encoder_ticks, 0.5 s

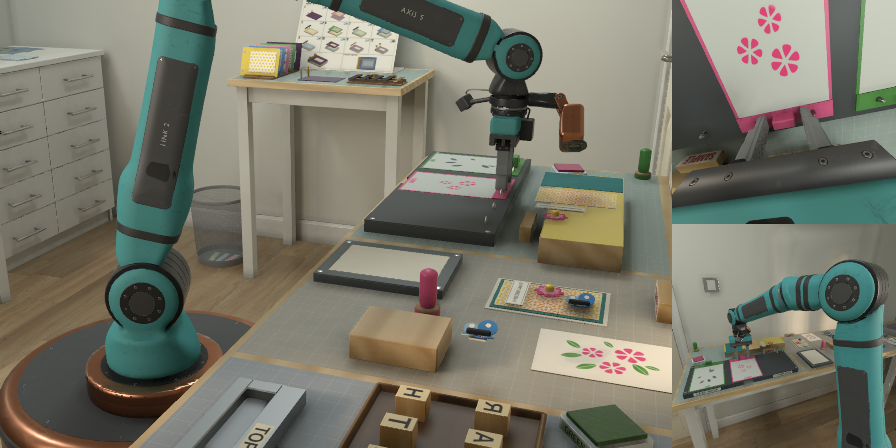R joints -74 8 104 0 69 22, 240 630 41, 0 0 -100, -79 62 0, 46. Base. Camera 1437 -98 422, -90 30 -32, 32 95 0
1204,2135,3226,2047,2828,2302,46,0,0,2048

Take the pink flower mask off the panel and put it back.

1204,2135,3222,2047,2834,2301,21,0,0,2048
